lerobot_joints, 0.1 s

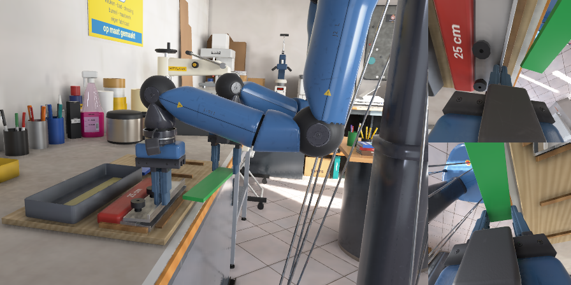R joints -37 -9 117 -1 -109 -45, 315 -43 65, 0 -1 -100, 99 -15 1, 49. L joints -2 -1 108 0 -109 -89, 414 205 54, -4 0 -100, -100 0 4, 6. Torso joints 824. Camera 180 882 323, 18 -96 -20, -98 -19 4
{"right_j1.pos": -36.8, "right_j2.pos": -9.1, "right_j3.pos": 117.3, "right_j4.pos": -0.8, "right_j5.pos": -108.6, "right_j6.pos": -45.1, "right_grip.pos": 52, "left_j1.pos": -1.7, "left_j2.pos": -1.4, "left_j3.pos": 107.5, "left_j4.pos": 0.1, "left_j5.pos": -108.7, "left_j6.pos": -88.5, "left_grip.pos": 6, "t1.pos": 823.8}

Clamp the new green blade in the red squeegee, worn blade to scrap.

{"right_j1.pos": -43.0, "right_j2.pos": -4.3, "right_j3.pos": 110.1, "right_j4.pos": -0.1, "right_j5.pos": -105.7, "right_j6.pos": -38.7, "right_grip.pos": 42, "left_j1.pos": -1.8, "left_j2.pos": -1.3, "left_j3.pos": 107.7, "left_j4.pos": 0.0, "left_j5.pos": -108.7, "left_j6.pos": -88.4, "left_grip.pos": 0, "t1.pos": 824.0}
